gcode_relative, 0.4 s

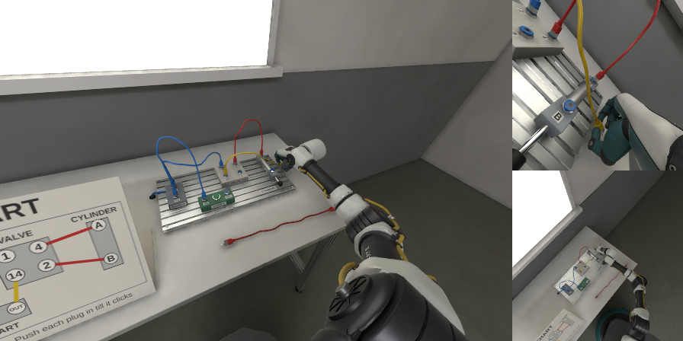R 527 -624 17, 16 -16 -97, 98 -9 18, 2, tips 19 34 106, 18 59 108, 6 44 69, -10 40 61, -21 40 55. Base. Head -41 36. Camera 112 -64 565, 55 -53 -65, -65 -76 7

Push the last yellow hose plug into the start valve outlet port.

G91 G1 X-1.1 Y60.2 Z51.0 A11.8 B0.3 C0.6 S0.0
M100 (thumb) -1.2 -6.2 3.9
M100 (index) -1.3 5.0 4.4
M100 (middle) 0.0 0.1 -4.6
M100 (ring) 0.1 0.5 -3.0
M100 (little) -0.6 1.0 -2.8
